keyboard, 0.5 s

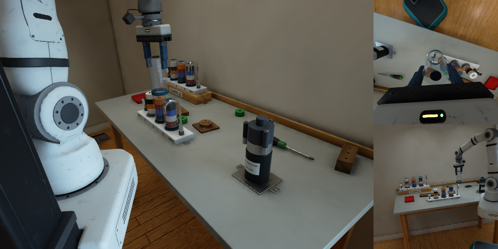R -110 152 785, 0 100 -1, -82 0 58, 57. Base. Camera 465, -3 44 90, 100 6 0

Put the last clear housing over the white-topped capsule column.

> a35 f9 w107 q6 x5
